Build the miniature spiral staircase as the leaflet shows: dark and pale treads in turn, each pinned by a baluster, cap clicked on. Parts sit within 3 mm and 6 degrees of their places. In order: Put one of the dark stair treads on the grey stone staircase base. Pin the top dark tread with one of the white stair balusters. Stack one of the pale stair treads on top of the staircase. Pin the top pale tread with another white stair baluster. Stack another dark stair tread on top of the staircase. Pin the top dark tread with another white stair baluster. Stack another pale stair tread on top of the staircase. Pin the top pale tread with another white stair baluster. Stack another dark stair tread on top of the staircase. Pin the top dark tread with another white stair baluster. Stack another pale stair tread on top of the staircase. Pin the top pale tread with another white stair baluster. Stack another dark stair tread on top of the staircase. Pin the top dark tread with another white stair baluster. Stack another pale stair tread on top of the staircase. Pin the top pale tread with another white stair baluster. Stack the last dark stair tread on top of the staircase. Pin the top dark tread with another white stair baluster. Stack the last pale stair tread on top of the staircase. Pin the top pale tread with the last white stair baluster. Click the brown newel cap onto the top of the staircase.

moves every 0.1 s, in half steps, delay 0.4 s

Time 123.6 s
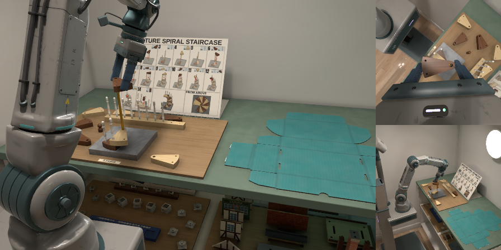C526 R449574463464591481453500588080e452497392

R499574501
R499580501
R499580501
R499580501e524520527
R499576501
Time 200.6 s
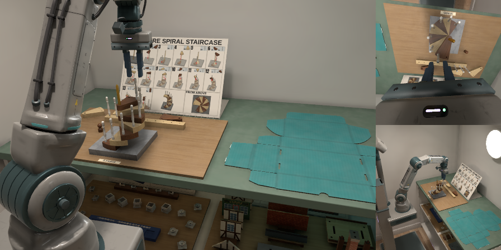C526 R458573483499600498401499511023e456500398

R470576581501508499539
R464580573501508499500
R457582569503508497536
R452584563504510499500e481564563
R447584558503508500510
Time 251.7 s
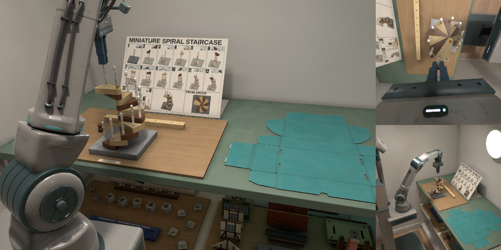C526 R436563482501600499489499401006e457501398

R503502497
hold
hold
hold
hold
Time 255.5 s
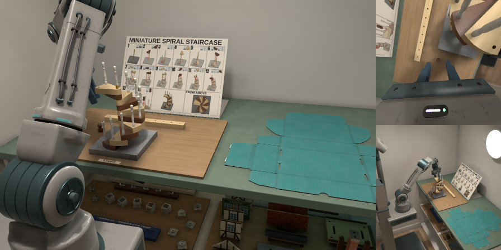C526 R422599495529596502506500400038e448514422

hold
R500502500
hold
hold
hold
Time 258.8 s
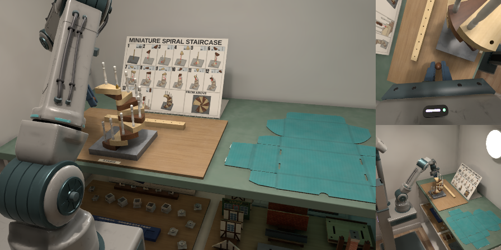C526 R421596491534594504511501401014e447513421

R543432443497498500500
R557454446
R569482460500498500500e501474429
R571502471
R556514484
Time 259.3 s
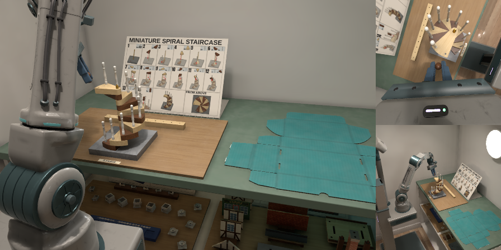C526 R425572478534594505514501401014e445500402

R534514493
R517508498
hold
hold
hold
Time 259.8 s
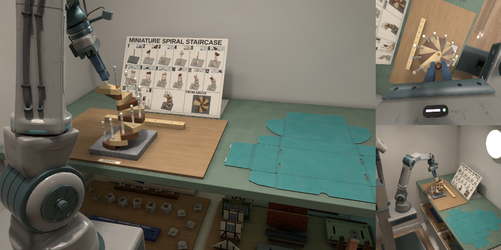C526 R440570470534594505515500401014e445494385

R508500503
R518502502
R525504504
R527506503
R517508504
R507512502
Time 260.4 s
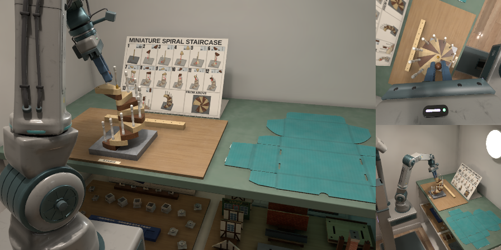C526 R442571469534594505515500401014e445494385

R500512500
R500510500
R500508500
R500506500
hold
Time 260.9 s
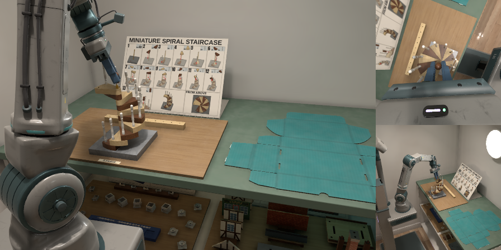C526 R447573470534594505515500401014e447494385

hold
hold
R500508500
R500514500
R500518500
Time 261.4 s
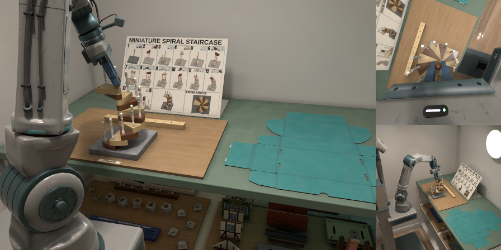C526 R447575470534594505515500401014e447494386

R500516500
R500516500
hold
hold
R501508499
R501504499
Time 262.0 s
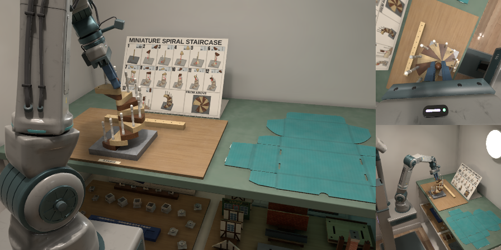C526 R447576470535594506515501401014e447495387

R501498499
R500494500
hold
hold
R500494500500500500517
hold
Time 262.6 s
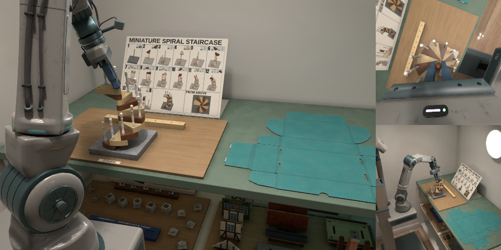C526 R447577470534594505515500401014e447495386

hold
hold
R501498499
R501490499
R500478500
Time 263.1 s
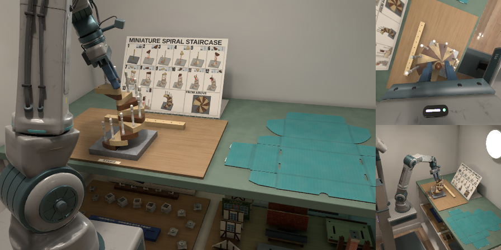C526 R447576470534594505515500401031e447495386

R500460500
R500448500
R500440500
R500440500
R501440501
R501440501
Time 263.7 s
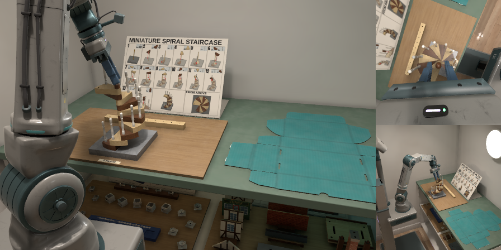C526 R447571470534594505515500401031e446494385

R500444500
R500450500500500500540
R501458499500500500540
R503468500500500500540
R500482500
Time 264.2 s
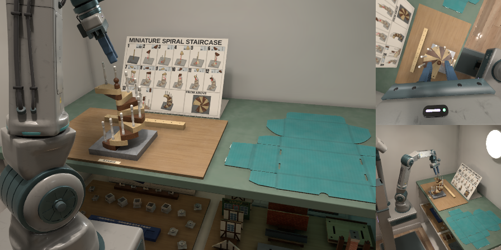C526 R447556470534594505515500401031e444493382

R500494500
hold
hold
hold
hold
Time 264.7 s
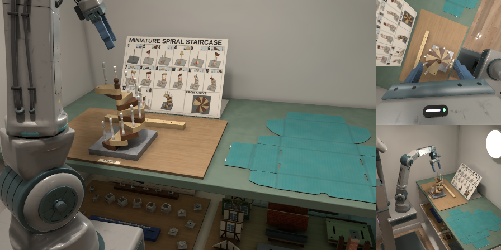C526 R447546470534594505515500401080e443493381

hold
hold
hold
hold
hold
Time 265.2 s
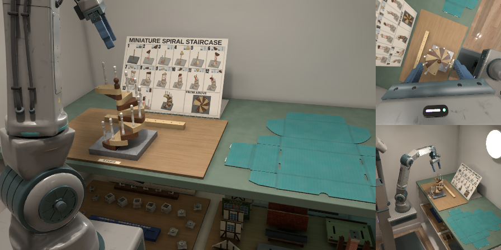C526 R447546470534594505515500401080e443493381

hold
hold
hold
hold
hold
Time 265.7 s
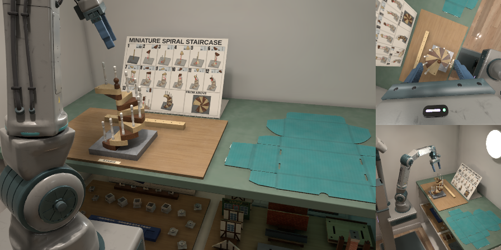C526 R447546470534594505515500401080e443493381

done
